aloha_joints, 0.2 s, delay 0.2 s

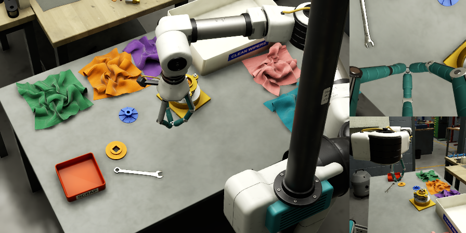R joints 97 24 -89 99 -94 92 -43, 503 10 124, -2 -3 -100, 46 -89 1, 6, tips 0 -9 199, 8 5 199, -9 5 199. Torso joints 195. Base. Camera -283 482 1468, 49 -30 -82, -45 -89 6
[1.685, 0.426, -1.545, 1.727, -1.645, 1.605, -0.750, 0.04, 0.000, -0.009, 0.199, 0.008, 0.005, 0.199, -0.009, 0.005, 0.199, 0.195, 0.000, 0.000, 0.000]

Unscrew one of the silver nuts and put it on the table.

[1.594, 0.413, -1.581, 1.772, -1.746, 1.537, -0.324, 0.00, 0.000, -0.003, 0.197, 0.000, 0.000, 0.196, 0.000, -0.001, 0.196, 0.195, 0.000, 0.000, 0.000]
